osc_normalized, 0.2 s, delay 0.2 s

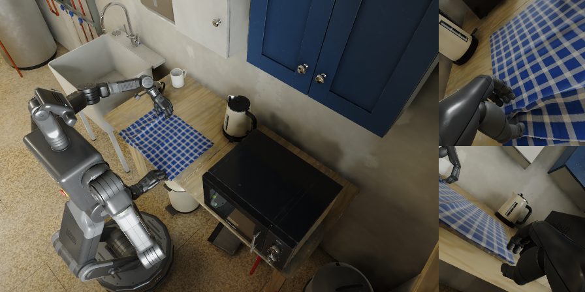R 281 -116 887, 64 -3 -77, 76 -4 64, 26, tips 15 26 124, 21 67 125, 4 67 125, -13 67 122, -27 70 109. L 568 206 890, -2 9 -100, -20 97 9, 47, tips 15 -16 124, 21 -78 125, 4 -78 125, -12 -78 122, -28 -80 109. Camera -132 -910 2261, 44 42 -80, 68 -73 0

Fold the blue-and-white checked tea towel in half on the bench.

[0.000, 0.000, 0.000, 0.000, 0.000, 0.000, 0.44, 0.000, 0.000, 0.000, 0.000, 0.000, 0.000, 0.000, 0.000, 0.000, 0.000, 0.000, 0.000, 0.000, 0.000, 0.000, 0.018, -0.004, 0.011, -0.061, -0.012, 0.001, 0.02, 0.000, 0.000, 0.000, 0.000, 0.000, 0.000, 0.000, 0.000, 0.000, 0.000, 0.000, 0.000, 0.000, 0.000, 0.000]
